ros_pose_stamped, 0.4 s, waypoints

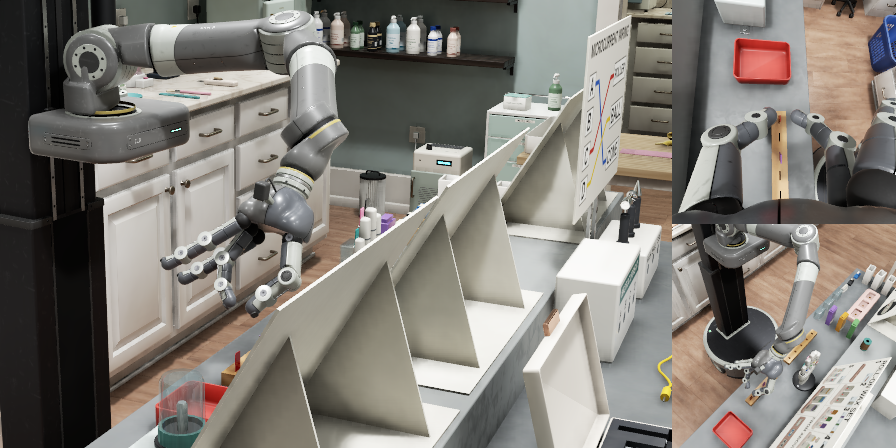R 642 -407 980, -7 -62 -78, -99 -2 11, 17, tips 0 -22 176, 30 123 159, 0 19 178, -30 122 159. Camera 1469 -1715 1536, -44 85 -27, 88 47 2
pose: {position: {x: 0.6417, y: -0.4072, z: 0.9804}, orientation: {x: 0.686, y: -0.649, z: 0.196, w: 0.265}}
gripper: {position: 0.0174}
thumb: {thumb_x: 0.0000, thumb_y: -0.0217, thumb_z: 0.1756}
index: {index_x: 0.0303, index_y: 0.1227, index_z: 0.1589}
middle: {middle_x: 0.0000, middle_y: 0.0191, middle_z: 0.1780}
ring: {ring_x: -0.0303, ring_y: 0.1221, ring_z: 0.1593}

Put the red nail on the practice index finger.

pose: {position: {x: 0.6401, y: -0.4126, z: 0.9233}, orientation: {x: 0.686, y: -0.648, z: 0.198, w: 0.265}}
gripper: {position: 0.0172}
thumb: {thumb_x: 0.0000, thumb_y: -0.0210, thumb_z: 0.1750}
index: {index_x: 0.0303, index_y: 0.1250, index_z: 0.1566}
middle: {middle_x: 0.0000, middle_y: 0.0192, middle_z: 0.1777}
ring: {ring_x: -0.0303, ring_y: 0.1252, ring_z: 0.1564}
